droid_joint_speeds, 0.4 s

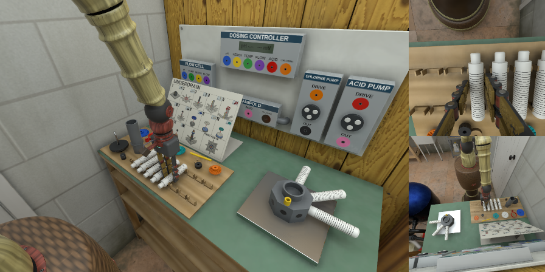R joints -2 20 42 97 -1 20 15, 519 20 40, 1 0 -100, 22 98 0, 31. Torso joints 282. Base. Camera 112 -348 571, 73 39 -56, 45 -89 -3

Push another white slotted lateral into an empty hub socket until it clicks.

[0.00, 0.00, 0.00, 0.00, 0.00, 0.00, 0.00, 0.86, 0.000, 0.000, 0.000, 0.000]
